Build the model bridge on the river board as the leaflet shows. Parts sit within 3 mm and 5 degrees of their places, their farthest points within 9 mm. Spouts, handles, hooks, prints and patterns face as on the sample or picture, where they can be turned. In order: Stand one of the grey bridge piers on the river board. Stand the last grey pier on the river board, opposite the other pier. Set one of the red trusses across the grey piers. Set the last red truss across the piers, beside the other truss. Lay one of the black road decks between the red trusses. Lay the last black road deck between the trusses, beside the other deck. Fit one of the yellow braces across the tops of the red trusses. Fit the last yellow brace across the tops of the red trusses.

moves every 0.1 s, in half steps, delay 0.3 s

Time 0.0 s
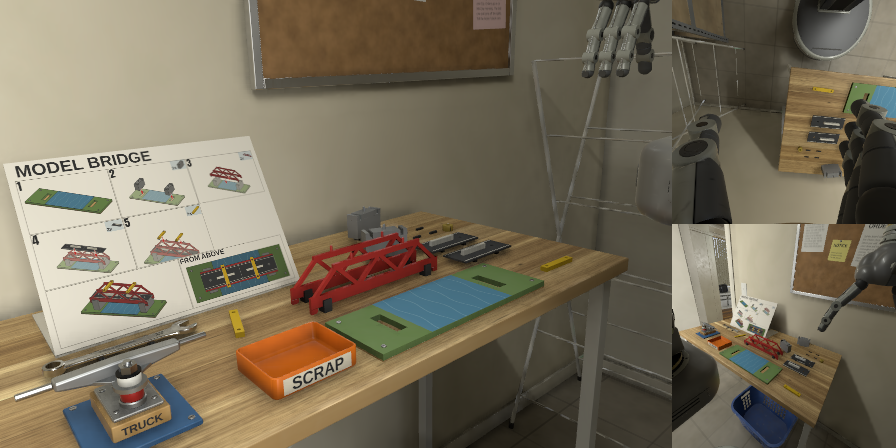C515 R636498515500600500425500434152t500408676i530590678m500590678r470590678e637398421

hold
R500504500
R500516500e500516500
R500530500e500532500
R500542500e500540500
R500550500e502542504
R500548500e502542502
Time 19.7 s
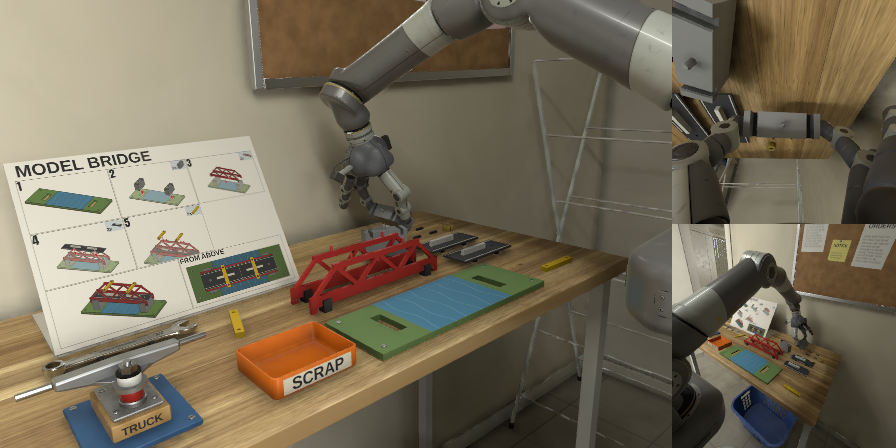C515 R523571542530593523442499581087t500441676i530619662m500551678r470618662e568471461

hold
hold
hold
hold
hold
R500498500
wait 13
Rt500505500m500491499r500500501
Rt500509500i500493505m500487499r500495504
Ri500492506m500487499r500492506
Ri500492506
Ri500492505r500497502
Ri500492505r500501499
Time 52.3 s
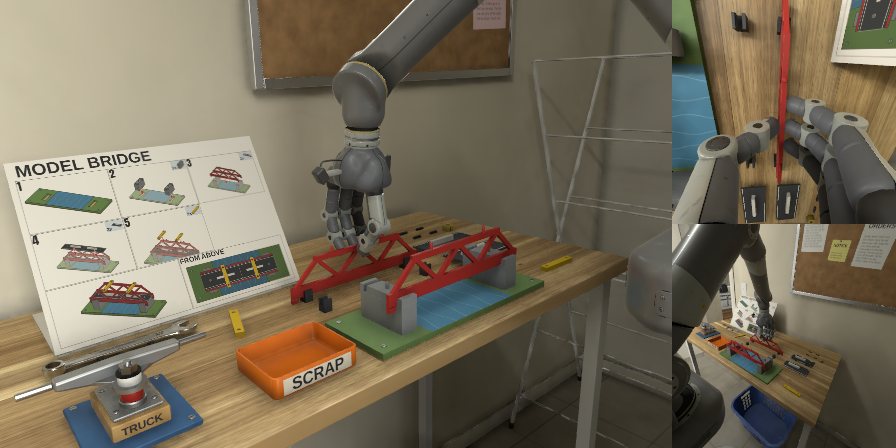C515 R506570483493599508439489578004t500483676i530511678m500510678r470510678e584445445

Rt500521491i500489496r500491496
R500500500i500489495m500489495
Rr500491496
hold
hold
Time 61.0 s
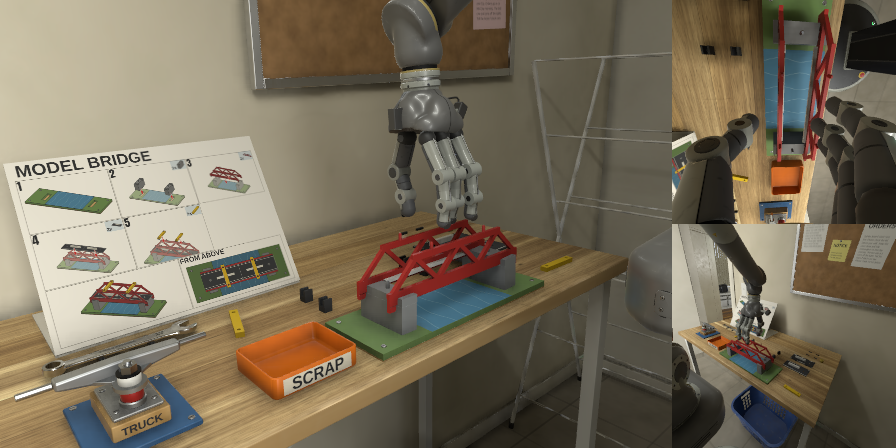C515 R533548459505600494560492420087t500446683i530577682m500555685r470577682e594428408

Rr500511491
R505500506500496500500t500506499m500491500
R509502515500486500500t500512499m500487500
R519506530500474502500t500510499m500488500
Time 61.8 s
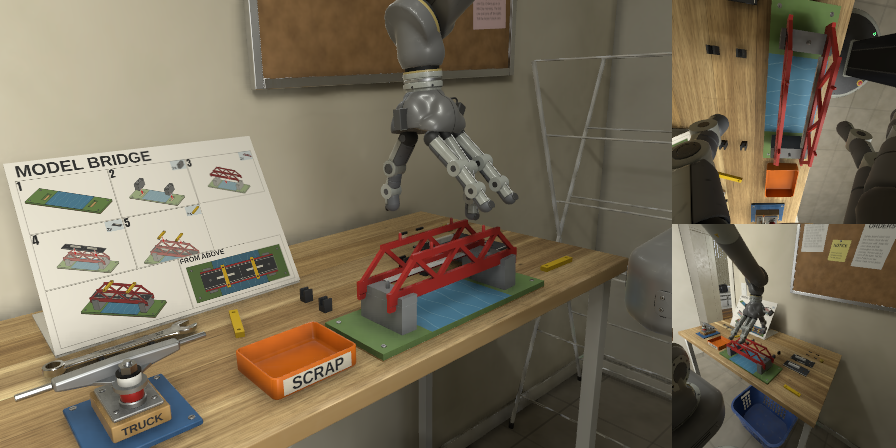C515 R535549462505600495568493427136t500418676i530624657m500578678r470624657e594429409

R538512561502446502500t500507500m500488500
R538512563502448502500t500507500m500488500
R540512562502448502500t500508500m500488500
R540512561500448502500t500509500m500495500
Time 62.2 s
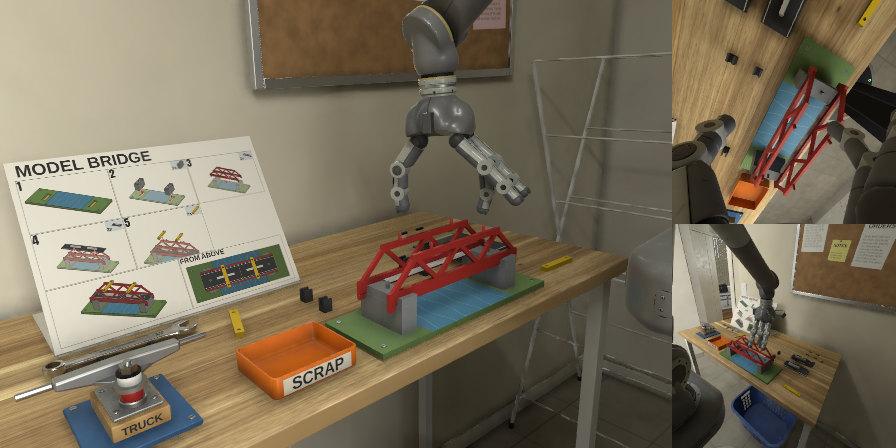C515 R543551475505600497591494458115t500427676i530624657m500565678r470624657e594429413

R538512563500446502500t500509500m500495500
R538512563500446502500t500510500
R540512561500448504500t500510500
R540516561500448504500t500510500
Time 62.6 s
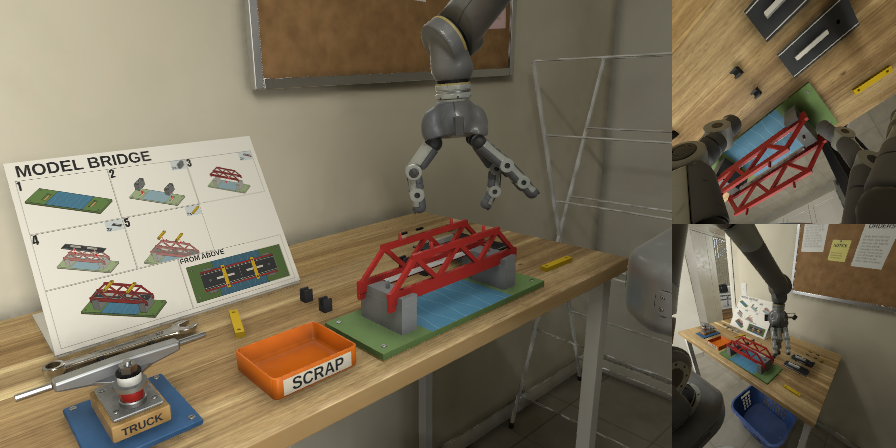C515 R552554489504600499600496497095t500434676i530624657m500552678r470624657e593431419

R538526559500450502500t500502499i500499501m500491499r500499501
R531540553500456502500i500500499m500499500r500501500
R524558538500466502500t500502500i500500499m500497500
R516558525502480500500t500503500i500501499m500504500
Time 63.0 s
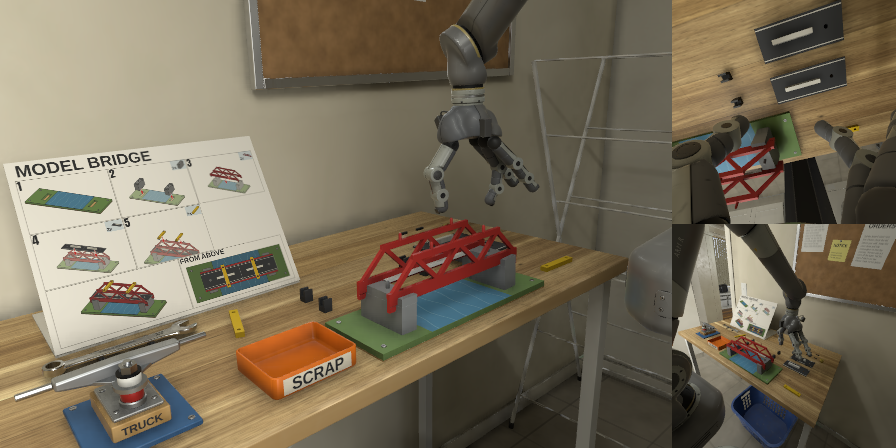C515 R560557503502600500593498538082t500445676i530624657m500550678r470624657e593433428

R507546509502492500500
R500528502
R500512498
hold
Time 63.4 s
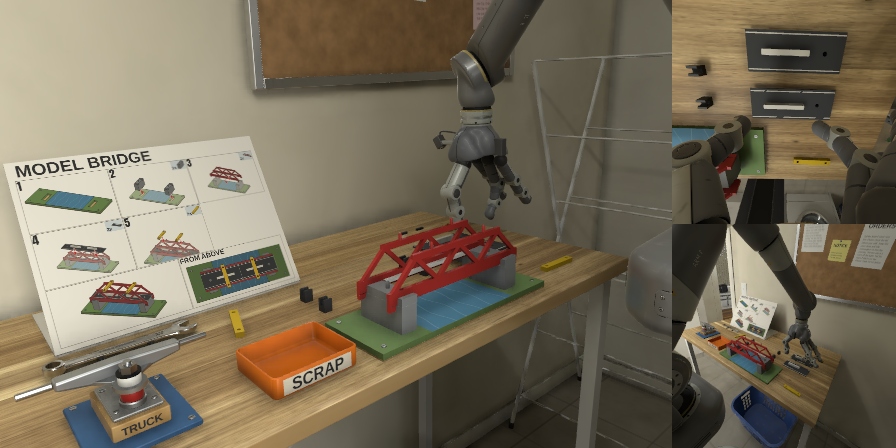C515 R566568512501600500580499561077t500447676i530624657m500546678r470624657e591438438

hold
hold
R502516502
R502532502
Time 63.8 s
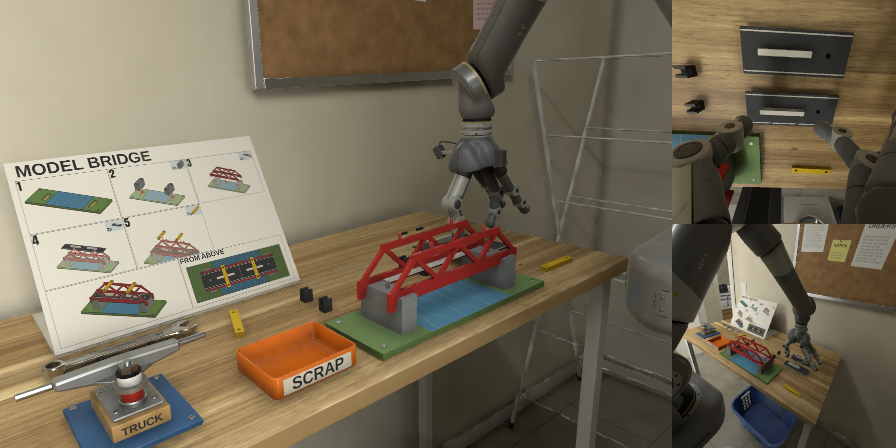C515 R566572512501600500579499561078t500448676i530625657m500549678r470624658e590440440

R500538500
R500532500
R500526500
R500520500
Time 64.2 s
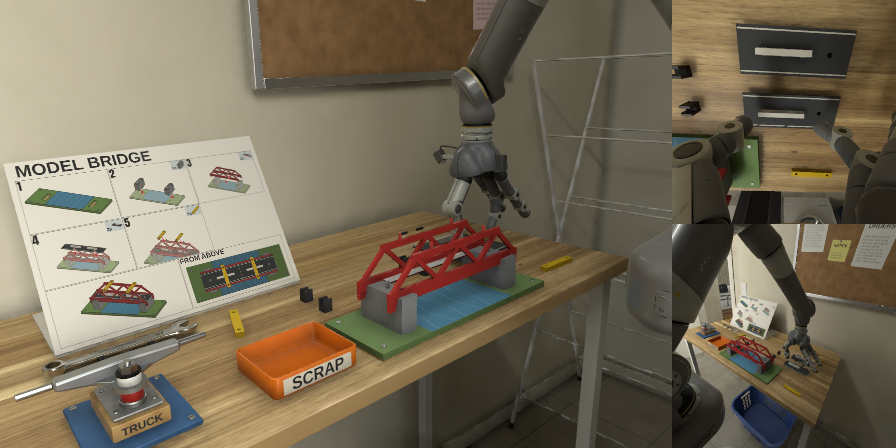C515 R566576512501600500579499561078t500448676i530625657m500549678r470624658e589441442

hold
hold
hold
R500502500t500504500m500496500
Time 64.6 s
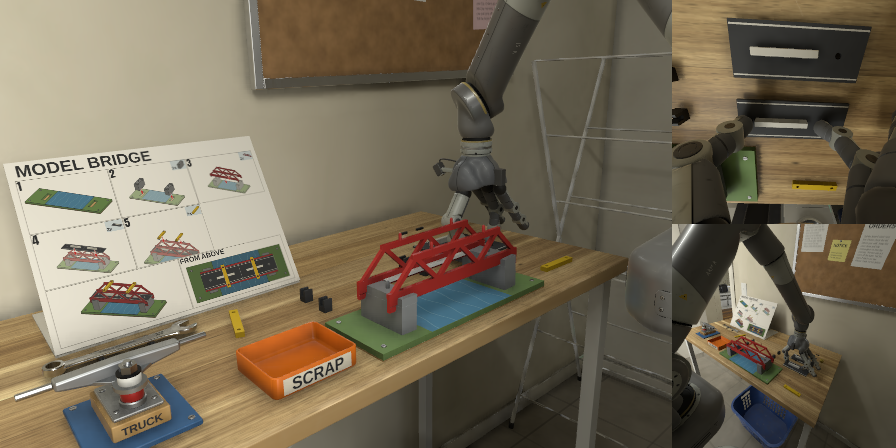C515 R566582513501600500579499561078t500448676i530625657m500549678r470624658e587444445

Rt500510500m500495500
Rt500505500
Rt500501500m500495500
R502502500t500498500m500495500
hold
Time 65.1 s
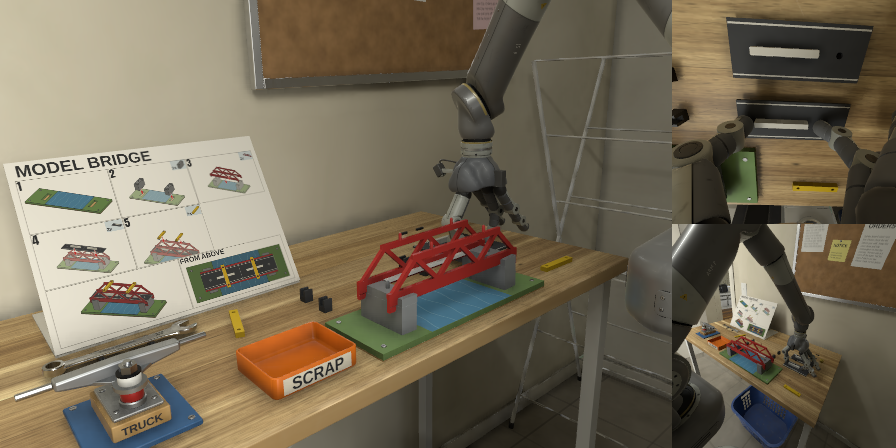C515 R566582512501600501579499561074t500450676i530625657m500547678r470624658e587444445

Rt500502500m500498500
Rt500506500i500496503m500495500r500499501
Rt500509499i500493506m500491499r500494505
Ri500493506r500490508
Rt500509499i500492506m500489499
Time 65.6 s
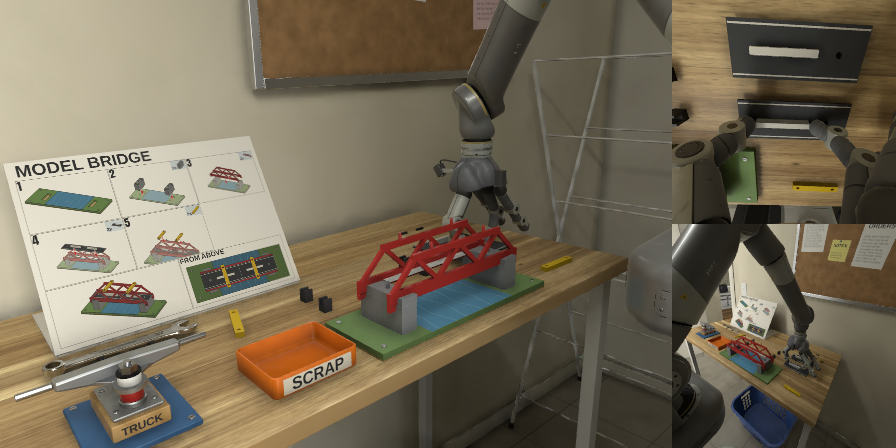C515 R566582512501600501579499561068t500451676i530625657m500543678r470624658e587444445

Ri500492506r500492506
Ri500492506r500492505
Ri500492505m500489498r500492505
Ri500492505r500492505
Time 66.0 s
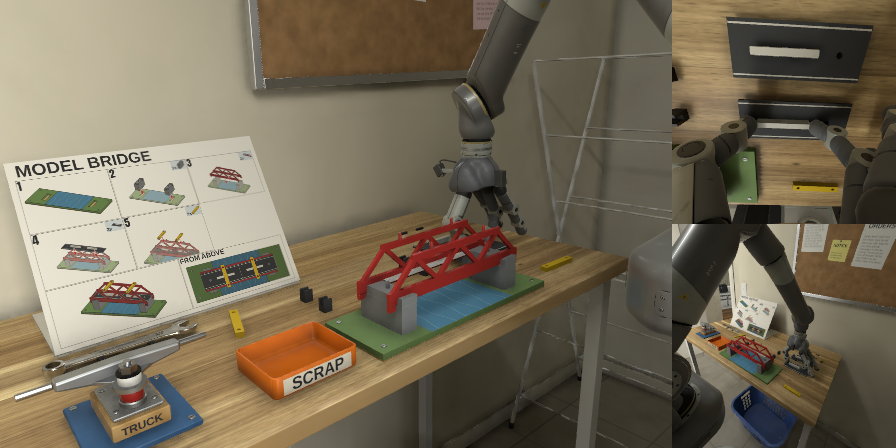C515 R566582512501600501579499561065t500454676i530616664m500542678r470615665e587444445

R500500500i500492505r500492505
R500486500i500492505r500492504
R500468500i500492504
R497442494498500500500
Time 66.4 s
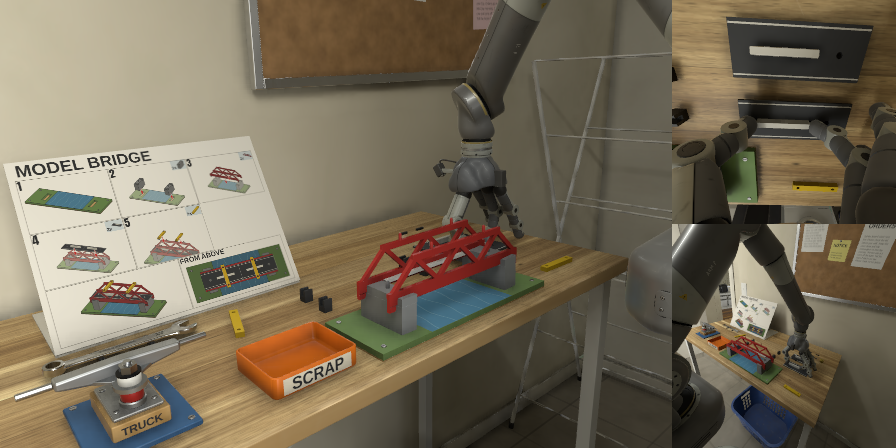C515 R566582512501600501579499561065t500454676i530607670m500542678r470606671e587444445

R495420486498500498500i500496502r500495502
R489412473496500496500i500496502
R484412455491500493500
R474426438487500489500
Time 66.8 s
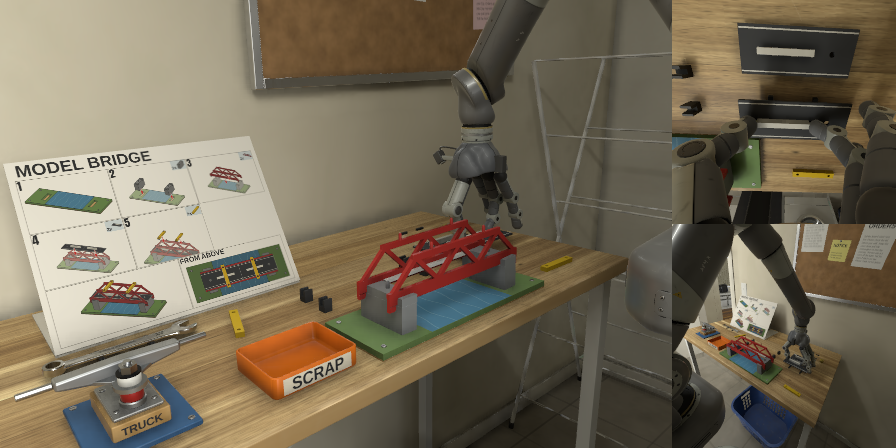C515 R566573511501600500579500561065t500454676i530598675m500542678r470599674e589441441

R469440425485500487500
R466452415483500488500
R465458409481500488500
R463460409481500486500
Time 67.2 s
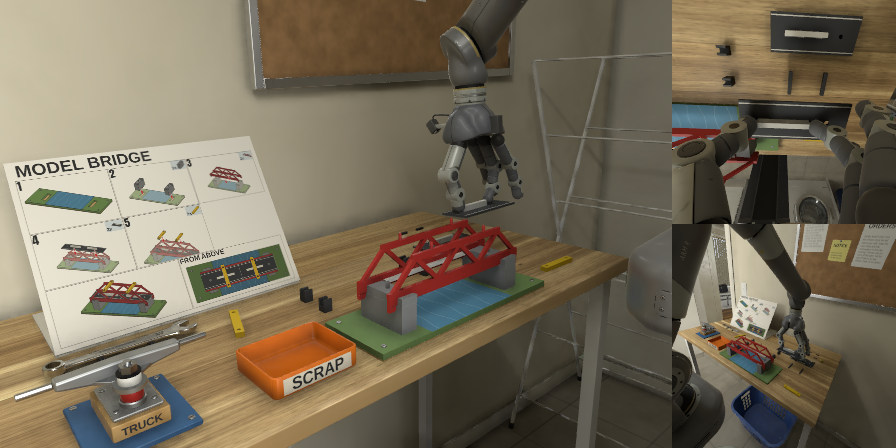C515 R562555500506600494579499561065t500454676i530595676m500542678r470595676e593434430

R463462411483500486500
R466470413483500488500
R468480419483500490500
R476502440487500491500
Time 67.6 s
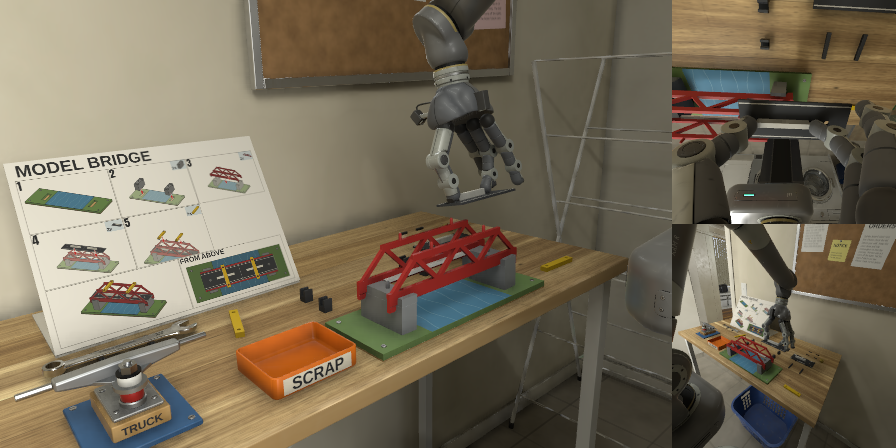C515 R554545480516597482579499561065t500454676i530595677m500542678r470595676e594432423

R484520463491500493500
R492528483494500497500
R499526494
R502514500
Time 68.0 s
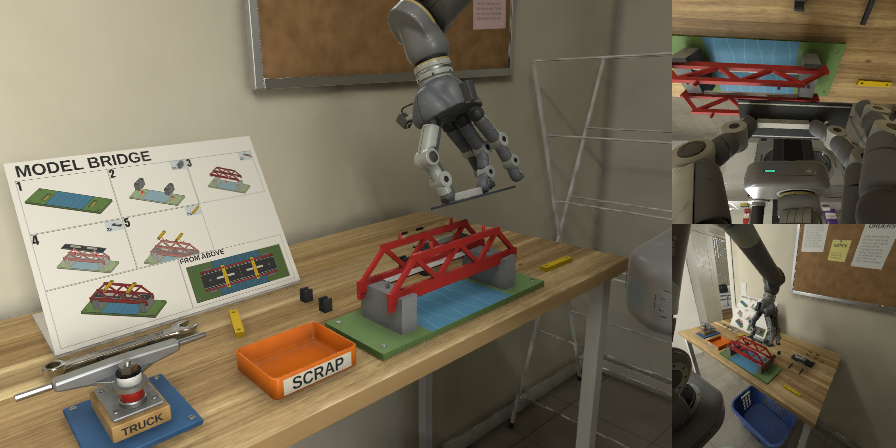C515 R549543465523593473579498561065t500454676i530595677m500542678r470595676e592431419

R500504500
hold
hold
R498510498
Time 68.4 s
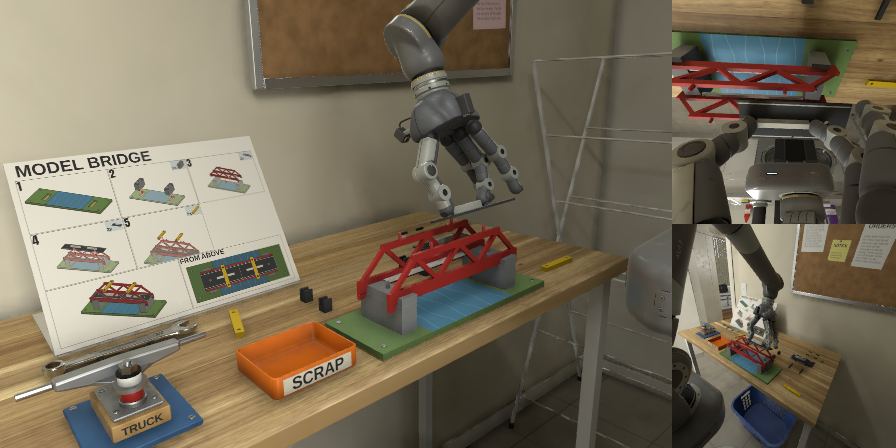C515 R549547464524593471579499561065t500454676i530595677m500542678r470595676e589433421

R496522498
R496530500
R496530502
R498530502
R500528500502500502500
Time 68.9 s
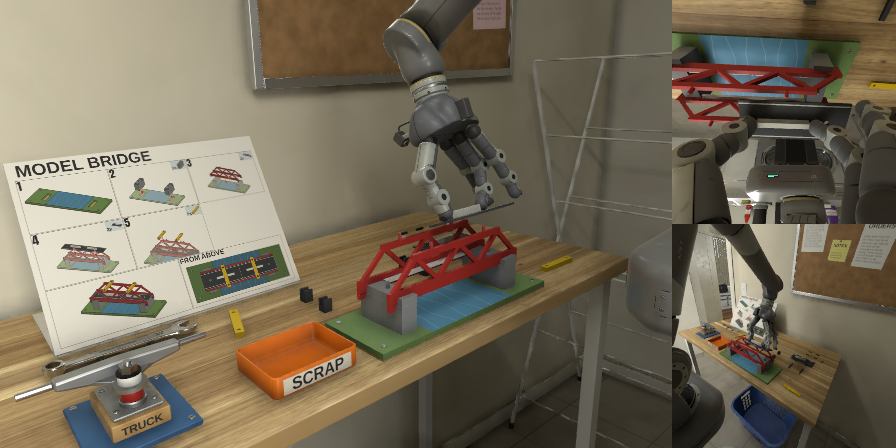C515 R548550463524593471579499561065t500454676i530595677m500542678r470595676e588433422

R502522498509500507500
R505514493515500513500
R507508493522500516500
R505508493524500516500
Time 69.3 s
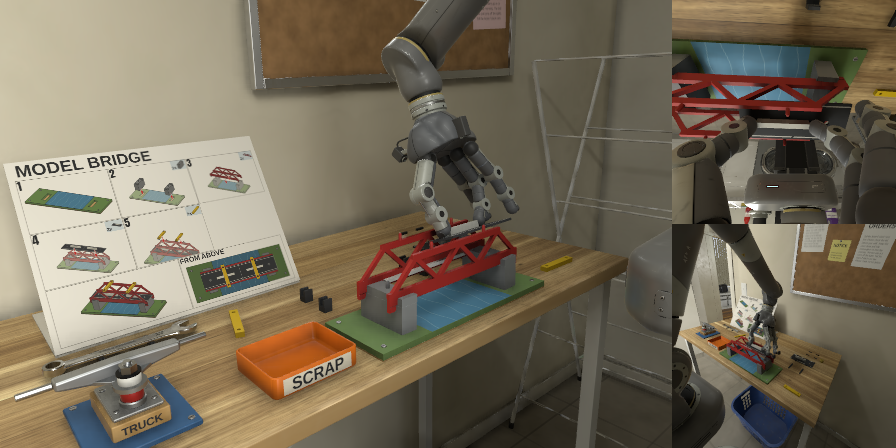C515 R547557464523593471579499561065t500454676i530595677m500542678r470595676e585435424

R505510491522500516500
R505510491522500516500
R505508493520500516500
R503506494515500513500
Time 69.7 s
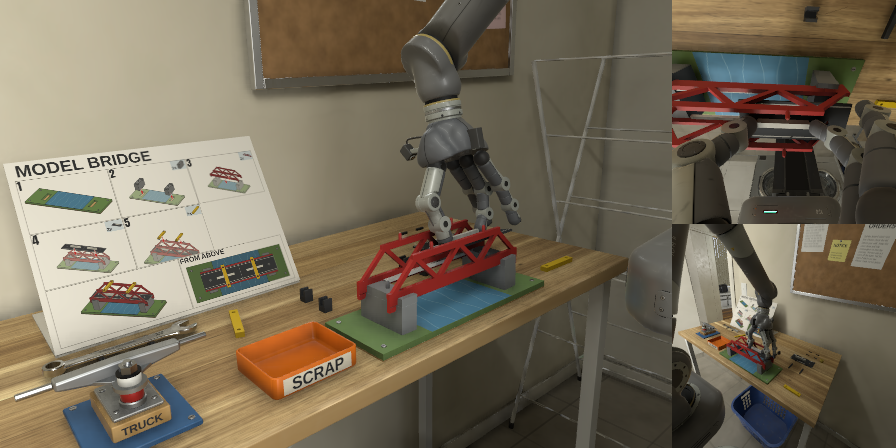C515 R548560463513598485579499561065t500454676i530595677m500542678r470595676e593431417

R504504498509500507500
hold
hold
hold
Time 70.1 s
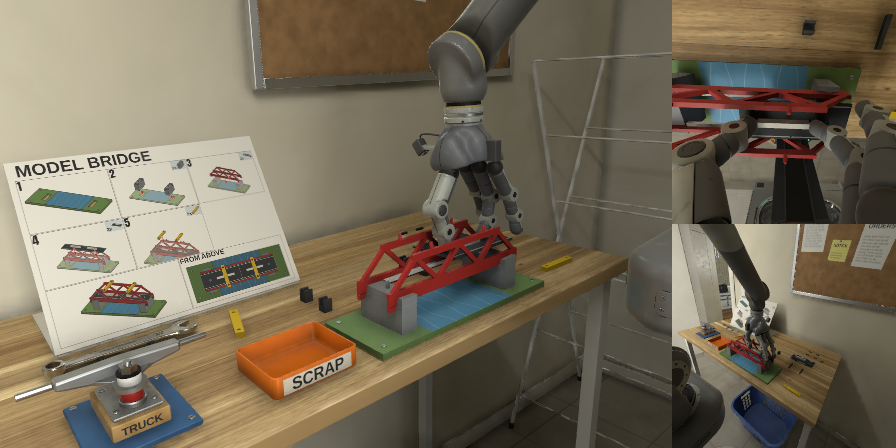C515 R549562461502600499579499561065t500454676i530595677m500542678r470595676e601427412

R500504500502500500500
R500508502
R500512502
R502512502
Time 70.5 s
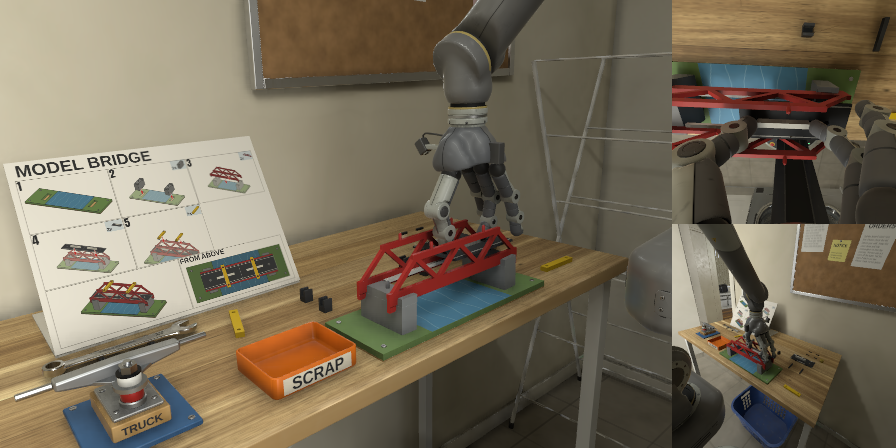C515 R549562461501600500579499561065t500454676i530595677m500542678r470595676e602427411

R504510502
R506506503
R509504505
R507502505
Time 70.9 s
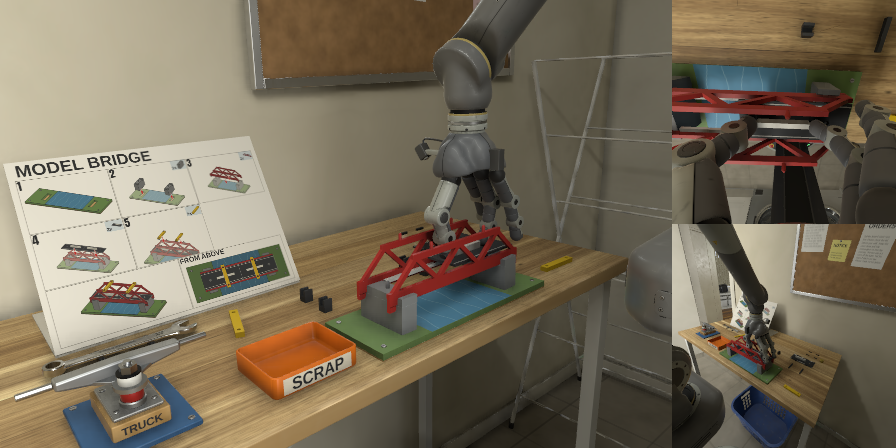C515 R549565462501600501579499561065t500454676i530595677m500542678r470595676e601427412

R504504504
R502508502
R502510502
R502512500
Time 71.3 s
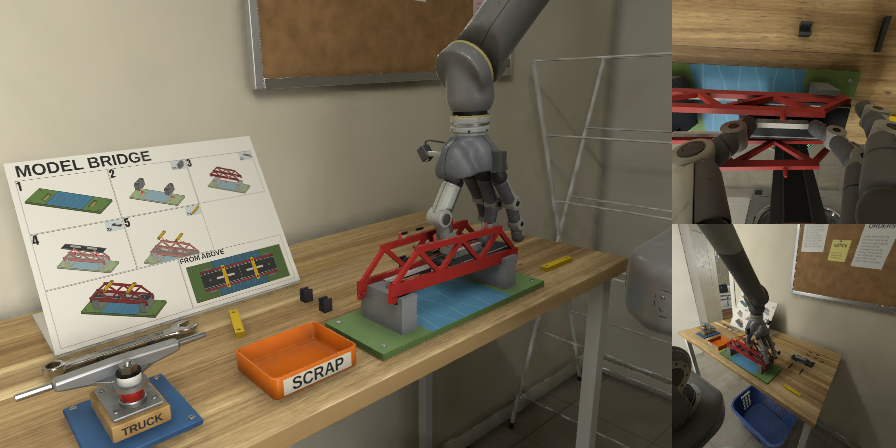C515 R550565462501600501579499561065t500453676i530595677m500541678r470595676e601427412

R502510500
hold
hold
R504502504
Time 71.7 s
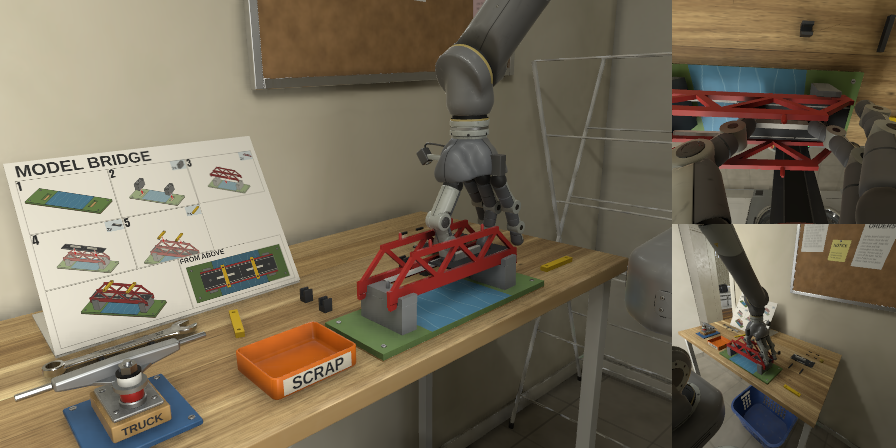C515 R550567462500600500579500561065t500452676i530595677m500540677r470595676e599428413

R504496504
R507494505m500492499
R509496505
hold
R504504504
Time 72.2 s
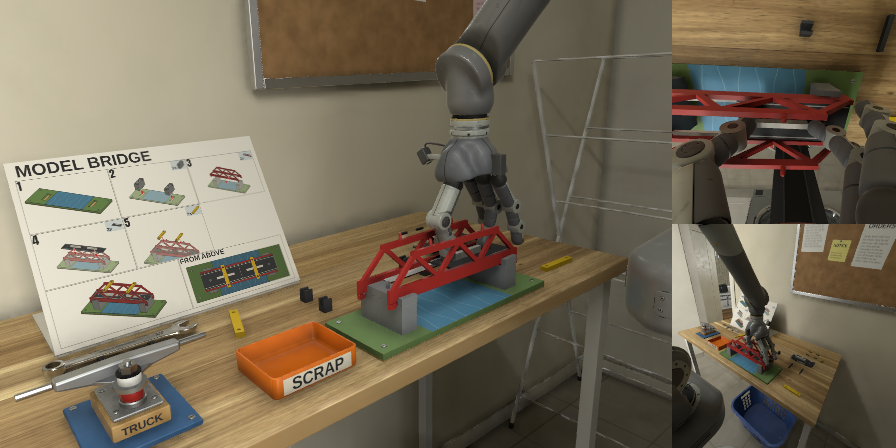C515 R550566462500600500579499561065t500452676i530595677m500540677r470595676e600428413

R502508502m500493499
R500512502
R502510502
R504508502
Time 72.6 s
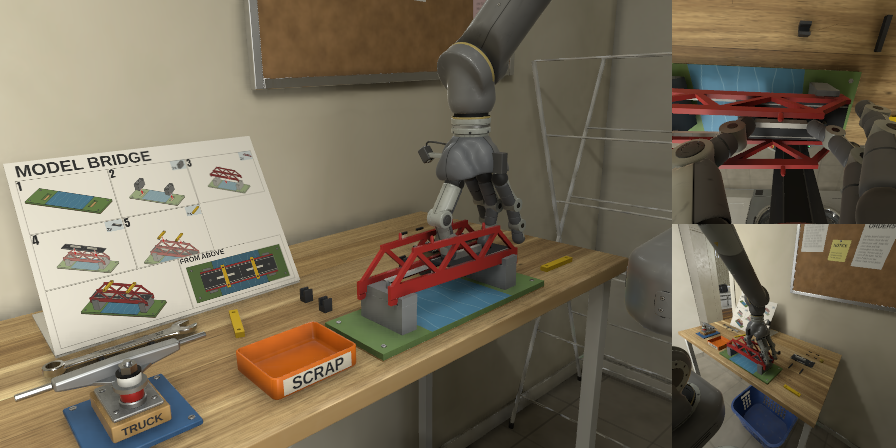C515 R551566463500600500579500561065t500451676i530595677m500539677r470595676e600427413

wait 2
R504502504
R504496504
R507496505
R509498507
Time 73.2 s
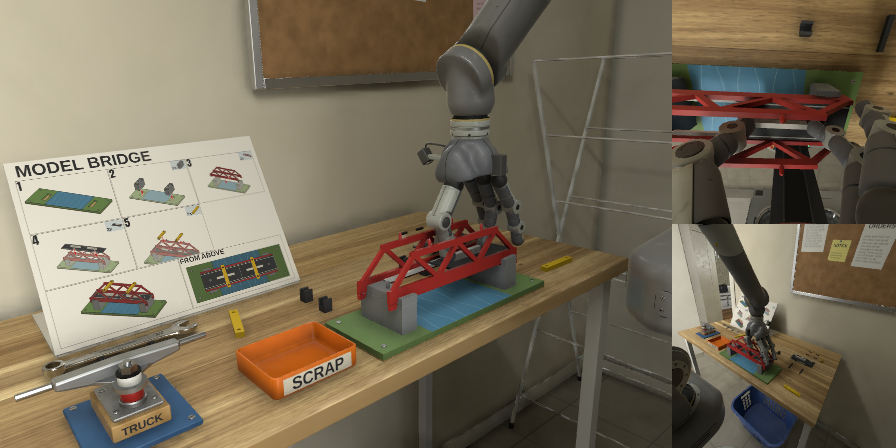C515 R550567463500600500579500561065t500451676i530595677m500539677r470595676e600428413

hold
hold
R504508502
R502512500502500500500m500495499
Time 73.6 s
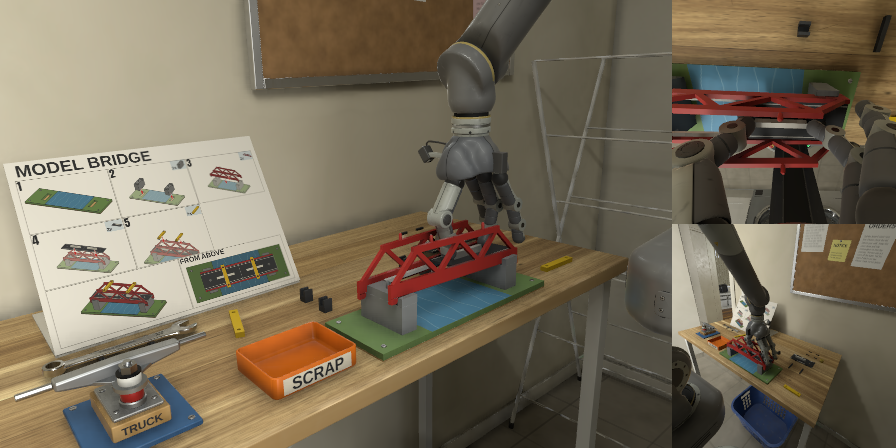C515 R551566463500600500579500561065t500451676i530595677m500539678r470595676e600427413

R502512502
R502508502
Rm500493499
hold
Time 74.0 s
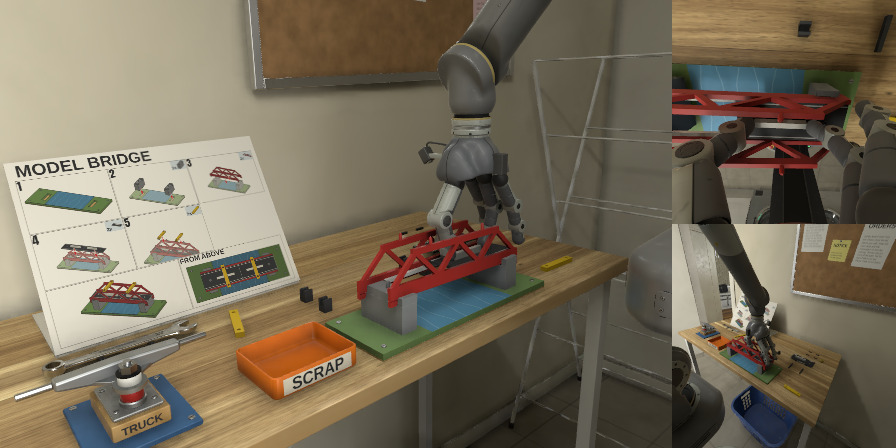C515 R551566463500600501579500561065t500451676i530595677m500539677r470595676e600428413

Rt500508499m500495499
R502502502t500503500m500498500
R502500502t500499500m500501500
R502500502t500498500m500502500
R502498502t500497500m500504500
R500484500t500496500m500505500
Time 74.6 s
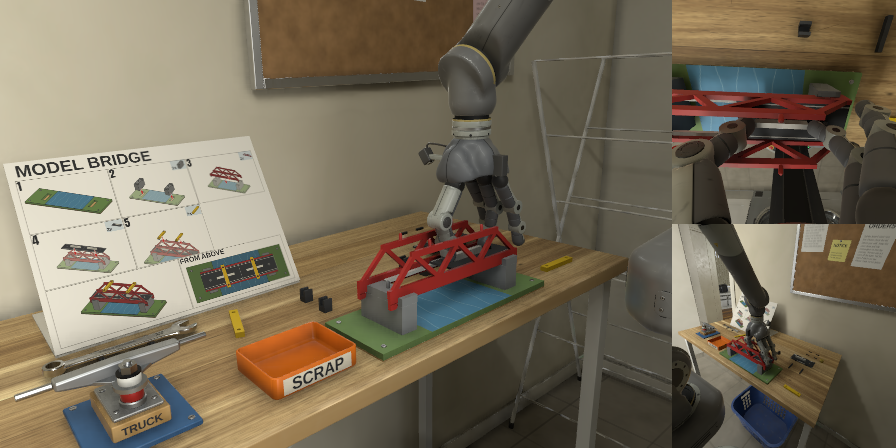C515 R551567463500600501579500561066t500451676i530595677m500540677r470595676e600428413

R500466500
R500442500t500498500i500507497m500505500r500507497
R500424500t500501500i500517491m500504501r500518490
R500426500i500519489r500520489
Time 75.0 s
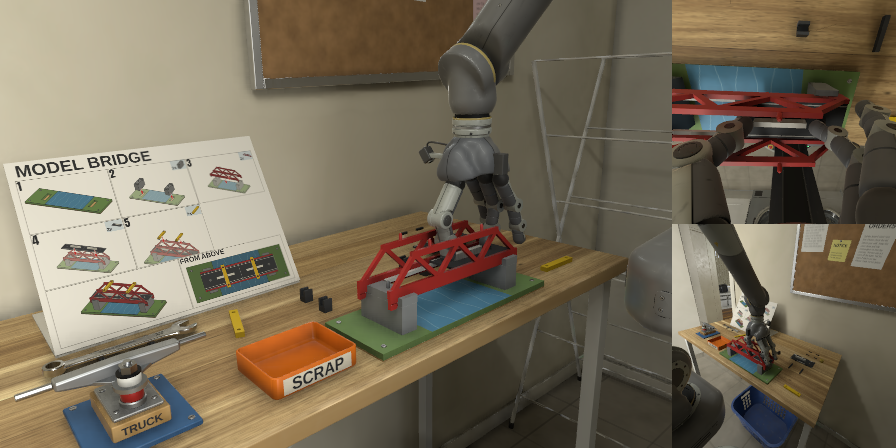C515 R551565463500600501579499561072t500448676i530595677m500543677r470595676e601427412

R501438506i500516490r500518488
R500460524i500513490m500501500r500514490
R500480546i500511491r500509492
R501502570i500505495r500506495
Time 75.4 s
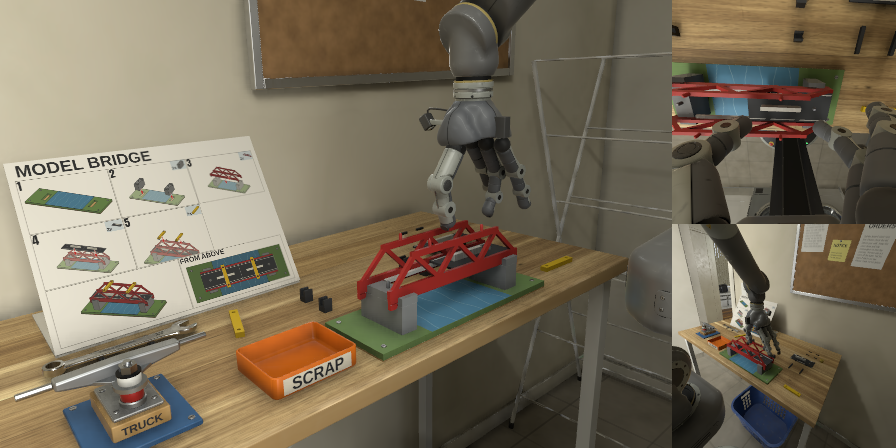C515 R551551463500600502579499561077t500448676i530608670m500548678r470609669e611425407

R502518586i500505496r500503497
R503528594i500503497r500502498
R503532596500500500500
R505532596i500505496
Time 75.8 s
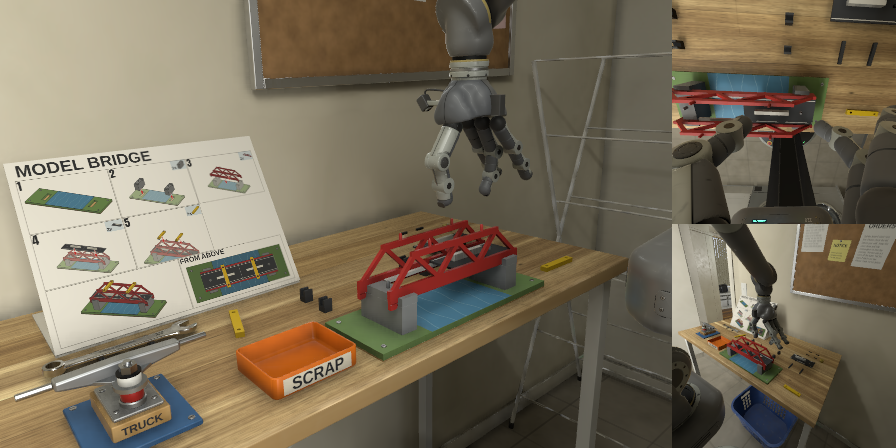C515 R551545472500600501579499561078t500448676i530619662m500549678r470622659e608425409

R505532594i500505496
R503532594
R503532594i500505496
R503534594502500500500
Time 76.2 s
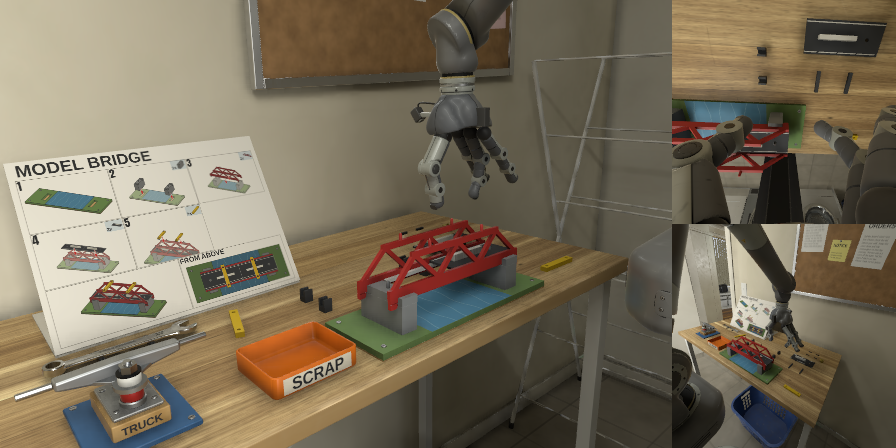C515 R552552493501600500579499561078t500448676i530618663m500549678r470624657e595431422

R503536590
R504542580
R502548566i500502498
R500544540
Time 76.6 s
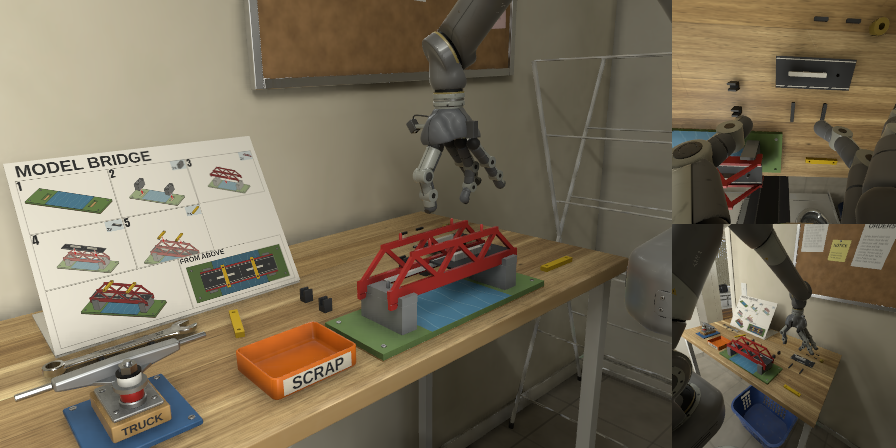C515 R552559514501600500579499561078t500448676i530623658m500549678r470624657e586440437

R500536516
R498518502
hold
R500500500i500503497
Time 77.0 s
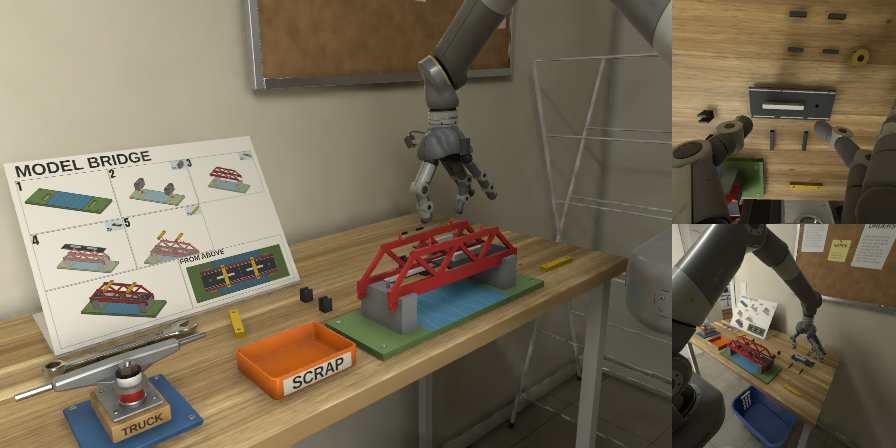C515 R553569529501600500579499561078t500448676i530623659m500549678r470624657e581449449

hold
R500502500
R502516500500498500500
R502532500
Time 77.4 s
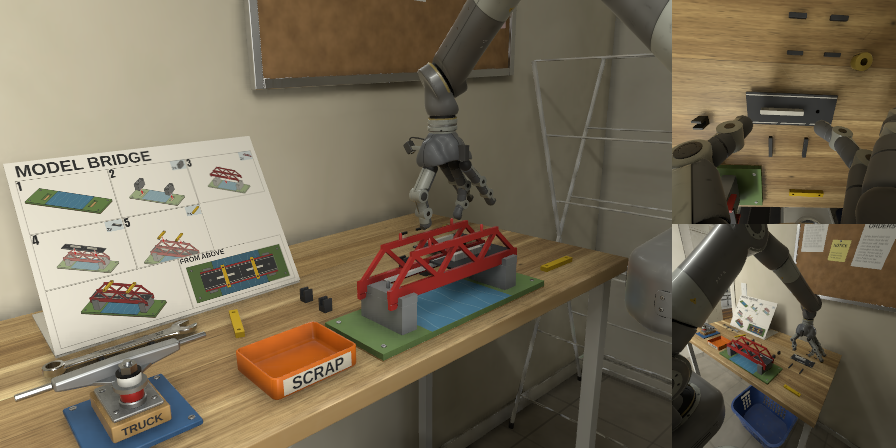C515 R553571529501600501579499561078t500448676i530623659m500549678r470624657e581450450

R502538500
R500534500
R500526500
R500520500
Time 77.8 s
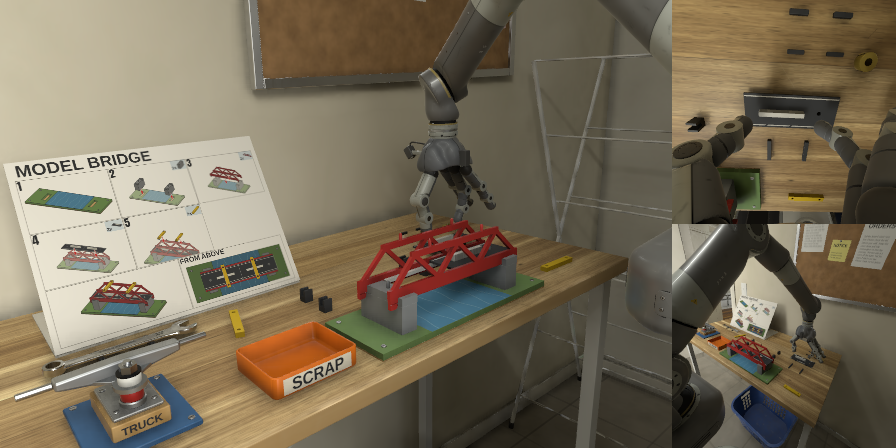C515 R553575529501600501579499562078t500448676i530622659m500549678r470624657e580452451

hold
R500502500
hold
hold
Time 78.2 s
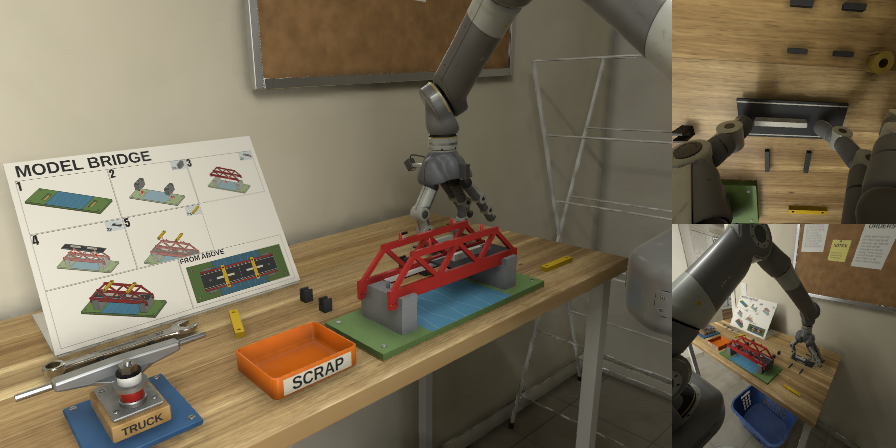C515 R553581529501600501579499562078t500448676i530622659m500549678r470624657e579454453

R498502500
Rt500501500
R500502500
hold
hold
Rt500505500i500502498m500495500
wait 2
Rt500499500m500495500
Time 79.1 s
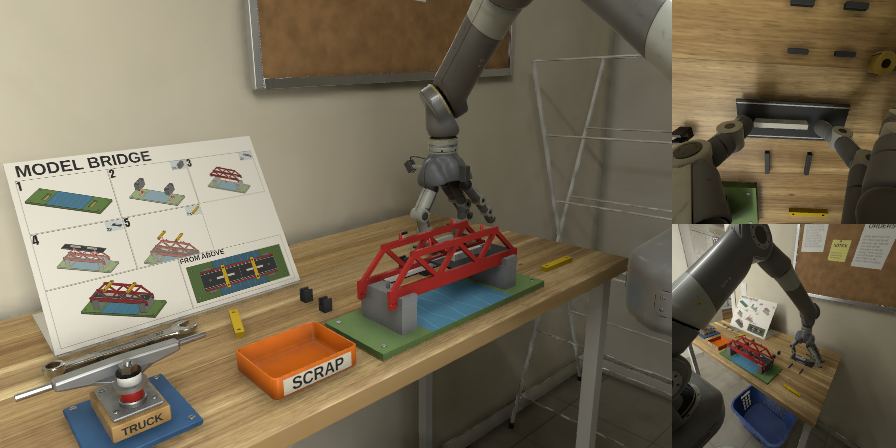C515 R553582529501600501579499562078t500448676i530622659m500549678r470624657e579454453

Rt500499500m500495500
Rm500495500
Rt500503500m500498500r500500501
Rt500506500i500501499m500494499r500496504
Rt500509500i500496503m500491499r500493506
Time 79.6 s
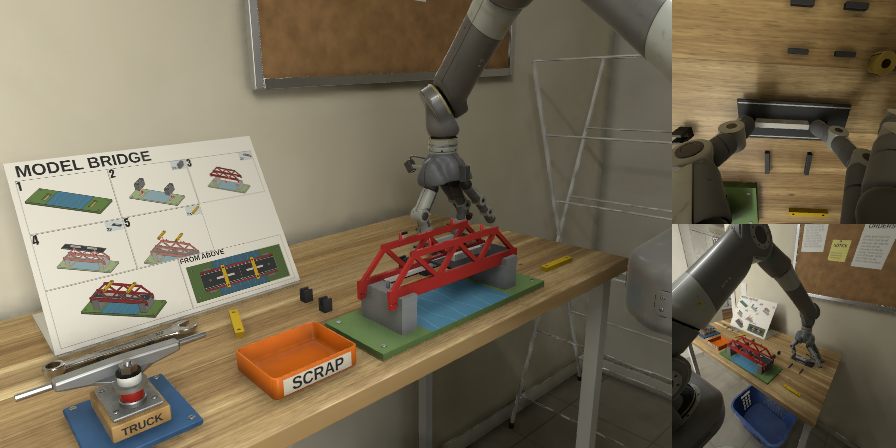C515 R553582529501600501579499562069t500450676i530621660m500543678r470624657e579454454

Ri500492506r500493506
Rt500509499i500492506m500490498r500492506
Ri500495504m500489498r500492506
Ri500499501r500492506
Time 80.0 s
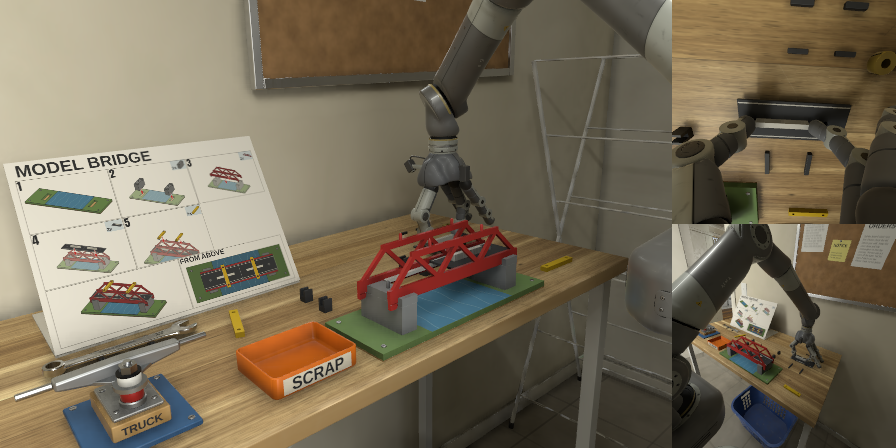C515 R553582529501600501579499562066t500452676i530617663m500541678r470620661e579454453

Rr500492505
Ri500499500m500490499r500492505
R500494500r500492505
R500478500r500492505
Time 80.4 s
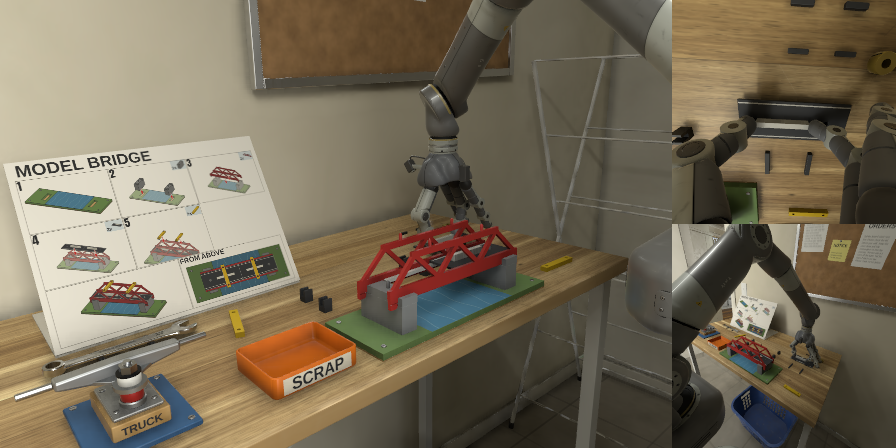C515 R553582529501600501579499562065t500453676i530609670m500541678r470611668e579454454

R502454498502498500500
R505428493502492500500
R511418485502480502500
R520426476502466502500
